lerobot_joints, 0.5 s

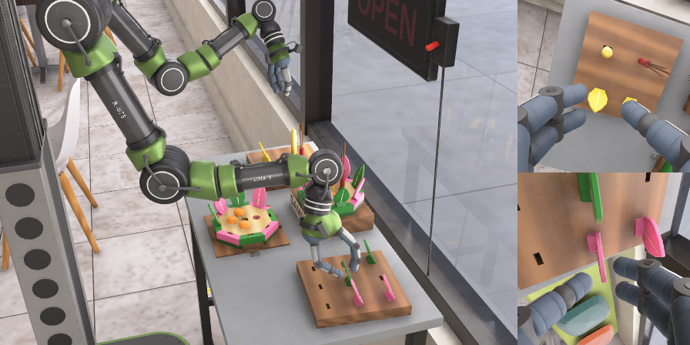R joints 12 14 82 -19 -109 -3, 570 -402 115, 39 -37 -85, 90 -3 43, 18, tips 0 -18 145, 12 16 147, -12 17 147. L joints 15 25 92 41 -107 102, 621 293 264, 10 5 -99, 22 -98 -2, 28, tips 0 23 146, 12 -22 147, -12 -22 147. Torso joints 767. Base. Camera 160 -1406 986, 19 85 -50, 97 -24 -4
{"right_j1.pos": 12.4, "right_j2.pos": 14.3, "right_j3.pos": 82.1, "right_j4.pos": -19.4, "right_j5.pos": -108.5, "right_j6.pos": -3.4, "right_grip.pos": 14, "right_thumb_x.pos": 0.0, "right_thumb_y.pos": -18.1, "right_thumb_z.pos": 145.4, "right_index_x.pos": 11.5, "right_index_y.pos": 16.5, "right_index_z.pos": 146.9, "right_middle_x.pos": -11.5, "right_middle_y.pos": 16.6, "right_middle_z.pos": 147.1, "left_j1.pos": 14.7, "left_j2.pos": 25.2, "left_j3.pos": 92.1, "left_j4.pos": 41.2, "left_j5.pos": -107.3, "left_j6.pos": 101.8, "left_grip.pos": 22, "left_thumb_x.pos": 0.0, "left_thumb_y.pos": 22.9, "left_thumb_z.pos": 145.7, "left_index_x.pos": 11.5, "left_index_y.pos": -21.9, "left_index_z.pos": 146.9, "left_middle_x.pos": -11.5, "left_middle_y.pos": -21.9, "left_middle_z.pos": 146.9, "t1.pos": 766.9, "forward.pos": 0.0, "left.pos": 0.0, "turn_left.pos": 0.0}

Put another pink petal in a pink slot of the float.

{"right_j1.pos": 13.0, "right_j2.pos": 15.5, "right_j3.pos": 78.3, "right_j4.pos": -19.4, "right_j5.pos": -105.8, "right_j6.pos": -3.1, "right_grip.pos": 14, "right_thumb_x.pos": 0.0, "right_thumb_y.pos": -17.9, "right_thumb_z.pos": 145.3, "right_index_x.pos": 11.5, "right_index_y.pos": 17.1, "right_index_z.pos": 146.8, "right_middle_x.pos": -11.5, "right_middle_y.pos": 17.3, "right_middle_z.pos": 147.1, "left_j1.pos": 14.7, "left_j2.pos": 25.3, "left_j3.pos": 92.0, "left_j4.pos": 41.1, "left_j5.pos": -107.3, "left_j6.pos": 101.7, "left_grip.pos": 22, "left_thumb_x.pos": 0.0, "left_thumb_y.pos": 22.5, "left_thumb_z.pos": 145.8, "left_index_x.pos": 11.5, "left_index_y.pos": -22.2, "left_index_z.pos": 146.4, "left_middle_x.pos": -11.5, "left_middle_y.pos": -22.2, "left_middle_z.pos": 146.4, "t1.pos": 766.9, "forward.pos": 0.0, "left.pos": 0.1, "turn_left.pos": 0.0}
